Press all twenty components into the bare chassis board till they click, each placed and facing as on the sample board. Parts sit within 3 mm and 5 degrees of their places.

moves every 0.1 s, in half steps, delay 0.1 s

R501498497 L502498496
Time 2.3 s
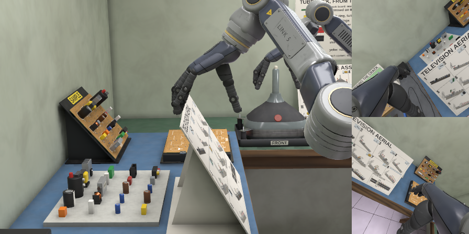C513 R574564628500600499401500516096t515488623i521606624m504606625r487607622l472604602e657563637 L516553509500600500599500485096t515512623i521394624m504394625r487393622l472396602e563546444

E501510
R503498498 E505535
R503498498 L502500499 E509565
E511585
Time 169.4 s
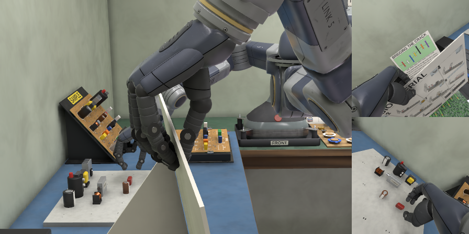C513 R465616605495600500400495505024t515527625i524566626m507567626r490540566l479539560e548544657 L500537382506599508600494493000t515461624i521448625m502451623r487452622l472450609e559531421

R495516493500502500500
R502506499
R503500500 Li498524486m501508496
hold
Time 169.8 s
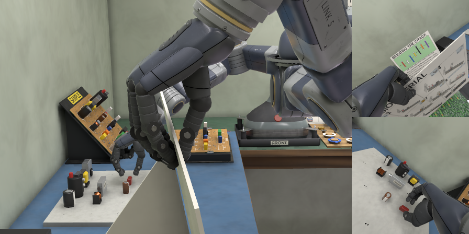C513 R464618604495600500400495506024t515527625i524566626m507567626r490540566l479539560e547546656 L500537382506599508600494493000t515460624i521448625m504450624r487452622l472450609e559531421

hold
hold
Lt502466481m502506496
R502498503
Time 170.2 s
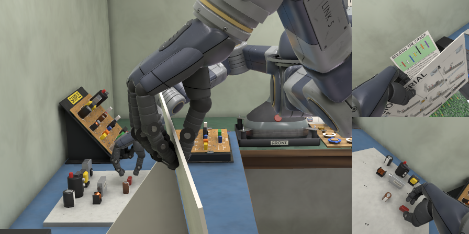C513 R464618603495600500400495506024t515527625i524566626m507567626r490540566l479539560e547546656 L500537382506599508600494493000t515461624i521448625m503450624r487452622l472450609e559531421

hold
Lt501466482m501509495
R501498502
hold
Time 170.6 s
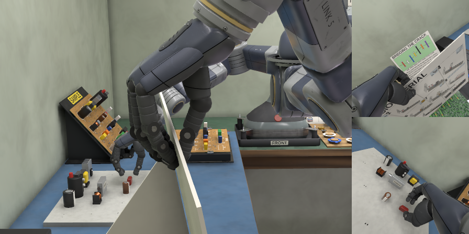C513 R464618604495600500400495506024t515527625i524566626m507567626r490540566l479539560e547546656 L500537382506599508600494493000t515460624i521448625m506450624r487452622l472450609e559531421

Lm499511494
R503508500
R504516499500498503500
R504522499
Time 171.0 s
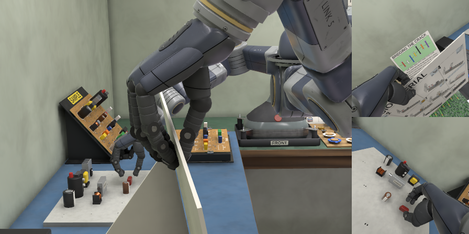C513 R464620603495600500400495505024t515527625i524566626m507567626r490540566l479539560e547547656 L500537382506599508600494493000t515461624i521448625m506450624r487452622l472450609e559531421

R504520502500500500500t500505500i500495500m500495500
R502514503t500506500i500494500
R503508500t500506500i500494500m500494500
R503504500t500505500i500493500m500494500
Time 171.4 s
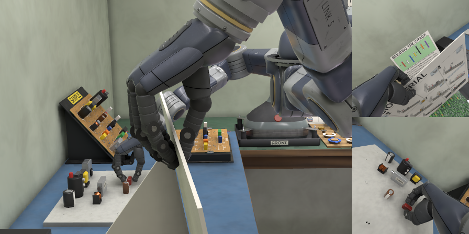C513 R464623604495600500400495505013t515532625i524560626m507562626r490540566l479539560e547550656 L500537382506599508600494493000t515461624i521448625m506450624r487452622l472450609e559531421

Rt500505500i500494500m500494500
Rt500503500i500493500m500494500
Rt500506498i499496498m499497498
Rt501515494i498493496m499494496r500501498l500500498
